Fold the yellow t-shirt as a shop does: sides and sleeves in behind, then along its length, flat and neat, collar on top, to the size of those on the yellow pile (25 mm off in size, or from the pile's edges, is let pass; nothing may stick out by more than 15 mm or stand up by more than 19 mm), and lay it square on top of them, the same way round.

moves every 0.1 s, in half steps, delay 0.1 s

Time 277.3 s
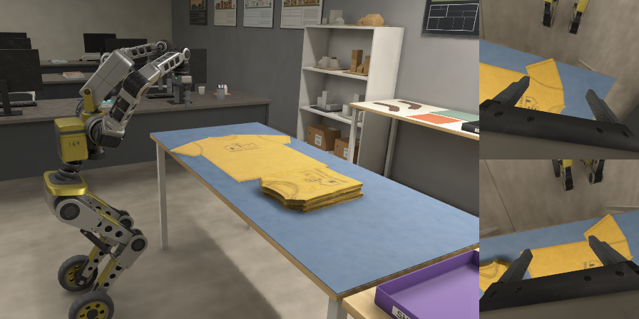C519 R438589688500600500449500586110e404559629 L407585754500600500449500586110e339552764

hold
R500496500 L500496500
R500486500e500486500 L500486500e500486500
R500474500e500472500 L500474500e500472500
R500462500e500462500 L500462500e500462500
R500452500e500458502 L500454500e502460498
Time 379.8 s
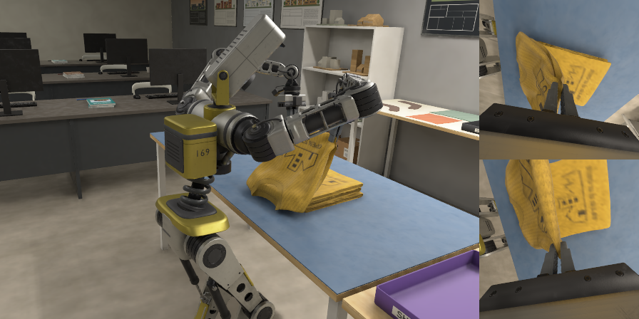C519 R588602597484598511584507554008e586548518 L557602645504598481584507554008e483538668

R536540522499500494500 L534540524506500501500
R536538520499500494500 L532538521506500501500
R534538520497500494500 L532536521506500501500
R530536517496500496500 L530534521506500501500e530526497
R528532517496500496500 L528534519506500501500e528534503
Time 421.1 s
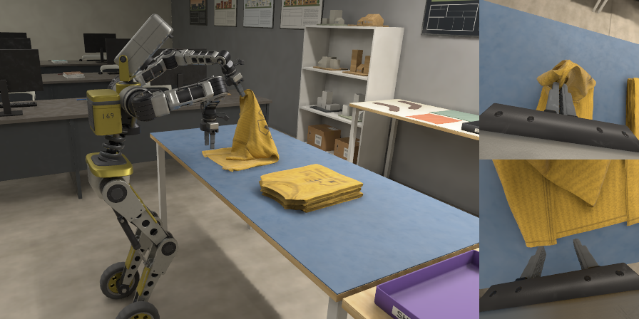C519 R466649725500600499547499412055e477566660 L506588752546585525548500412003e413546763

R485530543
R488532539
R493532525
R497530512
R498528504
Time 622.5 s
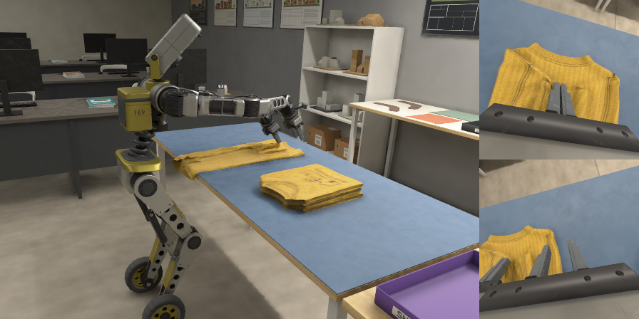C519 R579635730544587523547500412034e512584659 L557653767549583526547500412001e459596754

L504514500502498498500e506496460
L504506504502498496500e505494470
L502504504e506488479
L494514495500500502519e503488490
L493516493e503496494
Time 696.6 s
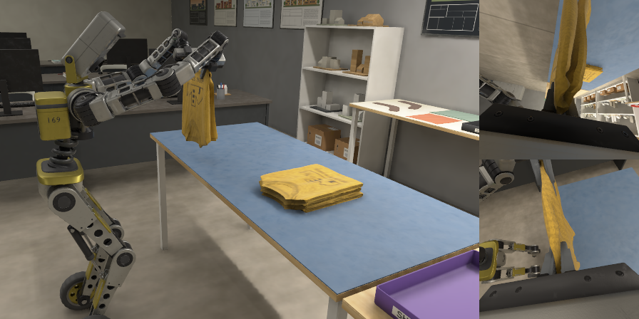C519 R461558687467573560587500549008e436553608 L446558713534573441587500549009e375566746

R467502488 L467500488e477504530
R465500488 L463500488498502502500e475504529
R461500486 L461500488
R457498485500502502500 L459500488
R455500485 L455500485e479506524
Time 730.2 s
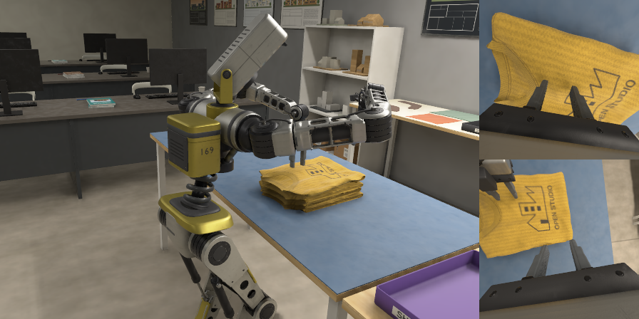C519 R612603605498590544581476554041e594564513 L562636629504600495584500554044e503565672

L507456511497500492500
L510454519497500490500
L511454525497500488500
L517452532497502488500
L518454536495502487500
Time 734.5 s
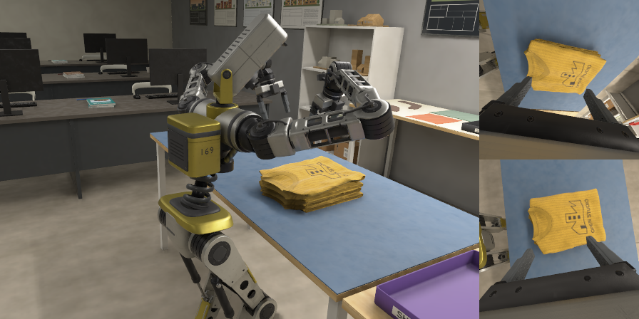C519 R573583589489589544583484554102e588557498 L539589645530594481583484554102e460555684

R475488489 L477492490
R479490492500498502500 L481492490
R488494495 L488494495
hold
hold
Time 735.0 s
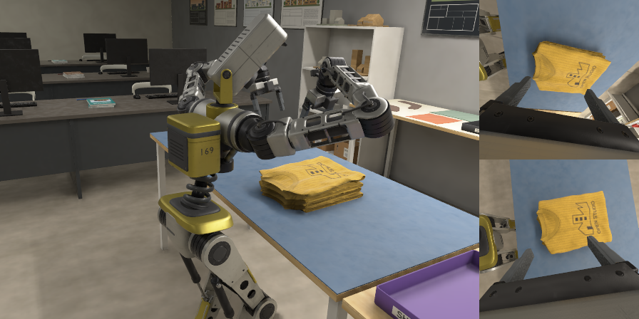C519 R566580587486589543583486554105e587556496 L534586642529594481583486554105e457555684

R500500500
hold
hold
hold
hold
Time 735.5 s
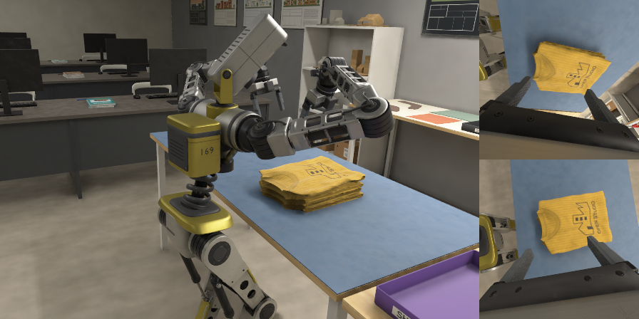C519 R566580587486589543583486554105e587556496 L534586642528594481583486554105e456555684

hold
hold
hold
hold
hold
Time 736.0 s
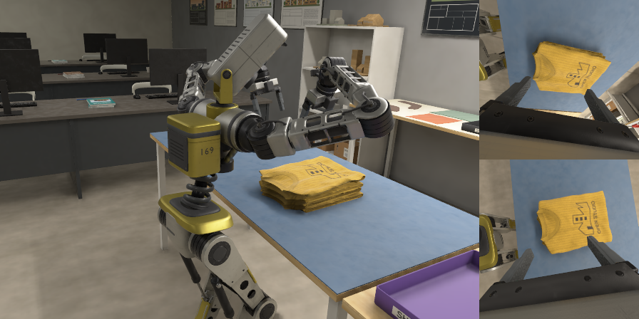C519 R566580587486589543583486554105e587556496 L534586642528594481583486554105e456555684

done
